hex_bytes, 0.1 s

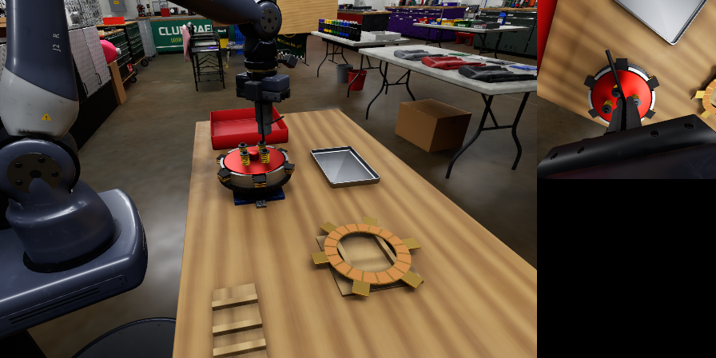R -18 255 662, 0 100 0, 84 0 -54, 4. Base. Camera 1228, -2 51 86, 100 4 0

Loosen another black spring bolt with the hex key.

7E882E8037FF7FEA90FF7800800800
